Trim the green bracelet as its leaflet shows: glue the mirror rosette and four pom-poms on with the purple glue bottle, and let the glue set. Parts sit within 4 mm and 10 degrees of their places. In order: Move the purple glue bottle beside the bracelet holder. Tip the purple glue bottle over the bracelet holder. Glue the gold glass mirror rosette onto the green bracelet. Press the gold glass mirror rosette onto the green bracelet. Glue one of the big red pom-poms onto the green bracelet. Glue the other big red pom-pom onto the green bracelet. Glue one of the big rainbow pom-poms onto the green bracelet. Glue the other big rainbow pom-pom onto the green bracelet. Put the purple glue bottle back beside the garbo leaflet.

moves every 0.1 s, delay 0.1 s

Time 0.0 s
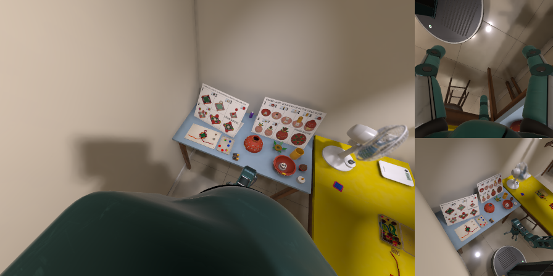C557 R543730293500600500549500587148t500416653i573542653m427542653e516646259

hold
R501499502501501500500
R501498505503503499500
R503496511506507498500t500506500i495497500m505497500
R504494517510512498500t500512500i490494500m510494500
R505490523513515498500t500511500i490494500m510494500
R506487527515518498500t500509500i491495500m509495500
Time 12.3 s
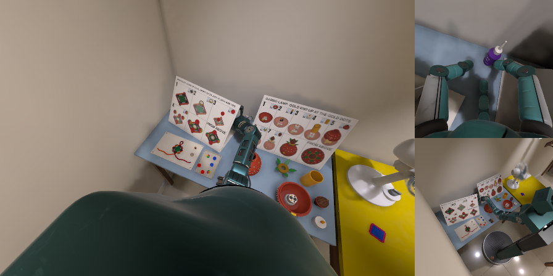C557 R556672393532568567583514446046t500469653i527515653m473516652e525635285

R508503508504514503500
R507502508504513505500
R505503507504512506500
R505502506504511507500
R504502506504510508500
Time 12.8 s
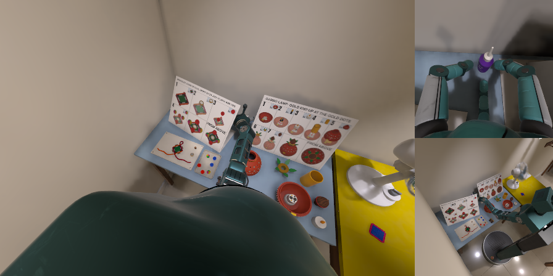C557 R560674397542566562566525429046t500469653i527515653m473516652e523634287

R503501506504510509500
R502501504503508508500
R501501503502505505500
R501501502501502502500
R500500501501501501500
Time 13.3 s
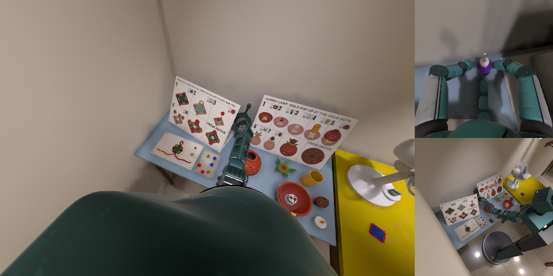C557 R562675399542568560552536423046t500469653i527515653m473516652e523632290

hold
R500500499t500503500i497499500m502499500
Rt500505500i496497500m504498500
Rt500505500
Rt500505500i495497500m504498500
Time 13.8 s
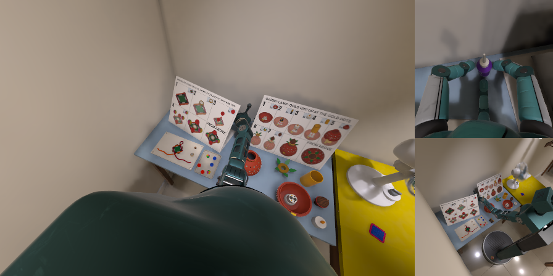C557 R562675399542568560551537423039t500472653i524514653m475514652e523632290

Rt500505500m504498500
Ri497498500m504498500
Rt500502499i497498498m502499499
Rt500503498i495497497m502499498
Rt500505499i494496498m503498499
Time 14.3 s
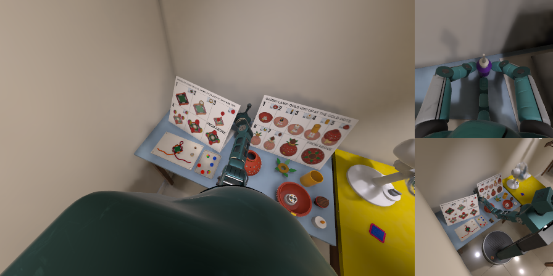C557 R562675399542568560551537423031t500476653i521512652m480512652e523632290

Rt500505499
hold
hold
hold
R499499501500498499500
R497497501500496498500
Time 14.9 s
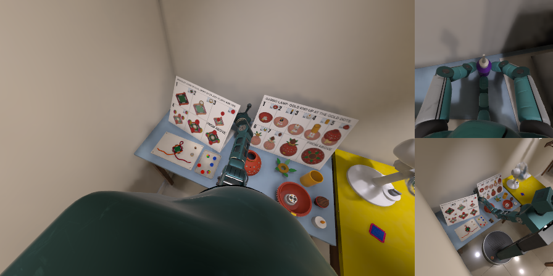C557 R562675399542568560552537423028t500477653i520512653m483510651e523632290

R495495501500492496500
R493493501500489496500
R490492501501486498500
R487491501503485500500
R486490499504484502500
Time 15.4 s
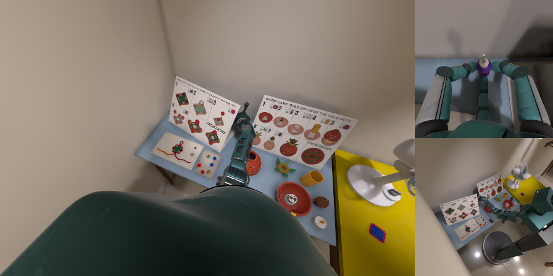C557 R558671400533565568567535434028t500477653i520512653m483510651e524632289

R485490497505484505500
R486491495506485506500
R487493493506485505500
R489494491506485504500
R490494489506485502500
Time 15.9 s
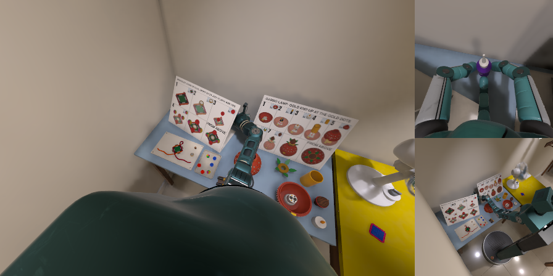C557 R549666398505558581580546462028t500477653i520512653m483510651e529633287

R492494486506486500500
R493494484506486498500
R495495484506487497500
R496495483507487495500
R498496482507487493500
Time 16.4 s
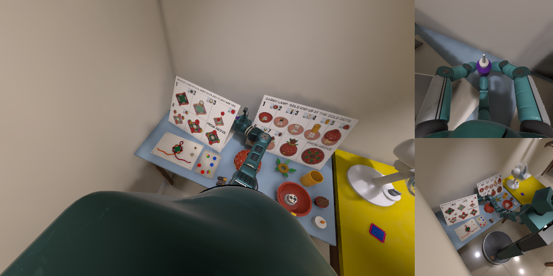C557 R545663391488550586587546485028t500477653i520512653m483510651e531633284

R500495482507488491500
R503494481506489490500
R506493479506491490500
R510491478504494490500
R512489477503497492500
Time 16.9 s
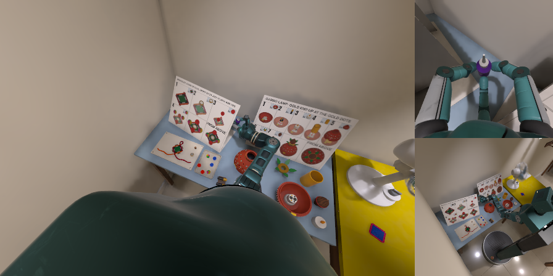C557 R546660380479542588595531508028t500477653i520512653m483510651e534634280

R512485477501500496500
R509483476499502500500
R505479475498504503500
R501477474497505506500
R497473471496507508500
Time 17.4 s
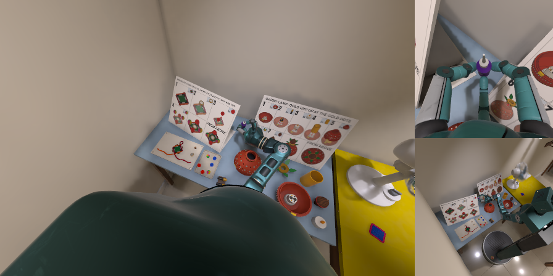C557 R551651367483543588596528505028t500477653i520512653m483510651e532639271

R492470469495508510500
R485473468494508510500
R478477469494506509500
R467488472494502507500
R457497477494499505500
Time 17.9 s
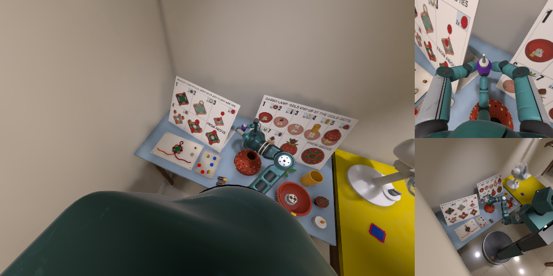C557 R543638351486550585590543489028t500477653i520512653m483510651e524644261

R451504483493496504500
R448507489493494504500
R446509495493493504500
R445510499493492503500
R446511502493492503500
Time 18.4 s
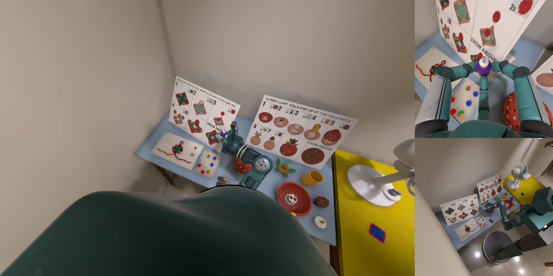C557 R513642344474560575587548491028t500477653i520512653m483510651e510647251

R447511504494491503500
R446511506495491502500
R446512506495492501500
R445512505496492501500
R445512505496492501500
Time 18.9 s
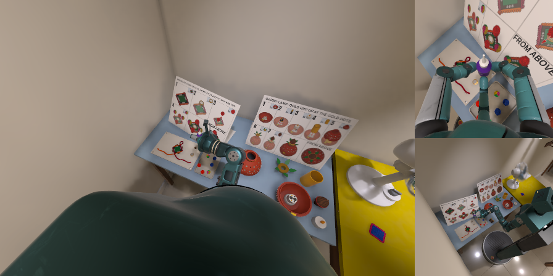C557 R487647346464566565587550498028t500477653i520512653m483510651e507648251

R445511504497493500500
R446510503498493499500
R445510502499494498500
R444510502499494498500
R444510501500495497500
